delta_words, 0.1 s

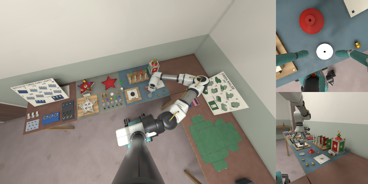R 141 1048 387, 0 100 -1, 78 0 -63, 72, tips 0 -42 199, 36 21 199, -36 21 200. Base. Camera 1142, 0 93 36, 100 0 0

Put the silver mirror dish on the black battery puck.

R right 10 down 40 near 1 cw 1 open 1t500500500i500500500m500500500 B500500500
